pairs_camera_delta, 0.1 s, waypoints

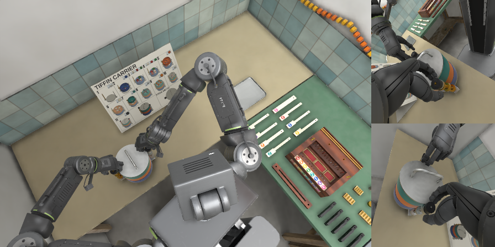R -166 110 1094, 14 37 92, -99 3 14, 37, tips 12 14 105, 20 64 105, 5 64 106, -9 34 55, -18 33 50. L -307 201 1058, -12 42 90, -90 33 -28, 36, tips 13 -15 105, 20 -64 106, 6 -63 105, -8 -34 56, -18 -33 50. Base. Camera 2026, 0 -37 -93

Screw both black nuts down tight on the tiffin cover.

R: position x=+0 y=-1 z=-1 rotation rx=-0.4 ry=-15.5 rz=-37.1 grip=-1 thumb thumb_x=+0 thumb_y=-1 thumb_z=-1 middle middle_x=+0 middle_y=+1 middle_z=+0 ring ring_x=+0 ring_y=+0 ring_z=+0 little little_x=+0 little_y=+0 little_z=+0 | L: position x=+1 y=+0 z=-1 rotation rx=+0.6 ry=-13.2 rz=-33.9 grip=+1 thumb thumb_x=+0 thumb_y=+0 thumb_z=+0 index index_x=+0 index_y=+0 index_z=+0 middle middle_x=+0 middle_y=+0 middle_z=+0 ring ring_x=+0 ring_y=+0 ring_z=+0 little little_x=+0 little_y=+0 little_z=+0 | base forward=+0 left=+0 turn_left=+0.0
